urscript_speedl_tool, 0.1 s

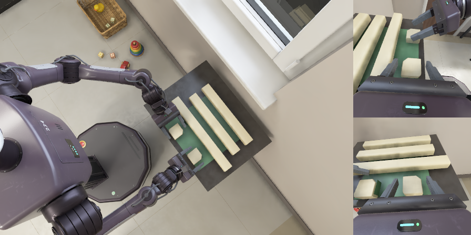R 76 1137 4, 65 59 48, 60 0 -80, 76. L -7 1137 121, 47 62 -63, -80 -1 -60, 76. Base. Camera 1193, 0 99 16, 100 0 0

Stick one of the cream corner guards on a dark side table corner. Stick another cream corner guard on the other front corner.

speedl(in_tool([-0.011, -0.002, 0.011, 0.00, 0.00, 0.00]), a=5) # right
rq_move(79) # right
speedl(in_tool([-0.009, -0.002, 0.006, 0.00, 0.00, 0.00]), a=5) # left
rq_move(79) # left
set_base([0.000, 0.000, 0.00])
